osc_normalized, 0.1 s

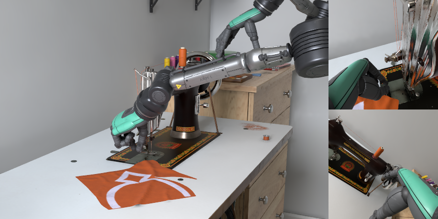R 546 56 243, 0 0 -100, 100 0 0, 96, tips 15 -12 123, 21 106 124, 4 106 125, -13 107 122, -28 104 102. L 705 383 40, 5 -42 -91, -99 -10 0, 0, tips 15 -35 125, 17 -49 125, 6 -44 75, -10 -40 66, -21 -39 60. Camera 126 1478 399, 41 -89 -21, -91 -42 1

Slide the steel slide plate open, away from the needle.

[0.000, 0.000, 0.000, 0.000, 0.000, 0.000, -1.00, 0.000, 0.000, 0.000, 0.000, 0.000, 0.000, 0.000, 0.000, 0.000, 0.000, 0.000, 0.000, 0.000, 0.000, 0.000, 0.005, -0.012, -0.039, 0.000, 0.001, 0.014, 0.99, 0.000, -0.010, 0.000, 0.000, 0.000, 0.000, 0.000, 0.000, 0.000, 0.000, 0.000, 0.000, 0.000, 0.000, 0.000]
